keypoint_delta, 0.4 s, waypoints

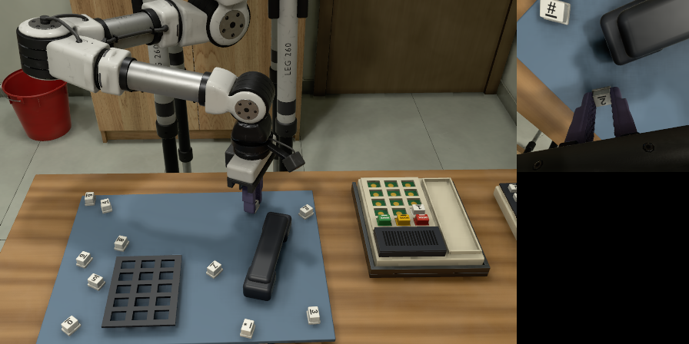R -12 697 752, 0 100 1, -38 1 -93, 19. Base. Camera 725, 0 64 77, 100 0 0

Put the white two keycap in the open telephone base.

R517471497496501496504501503 B500500500
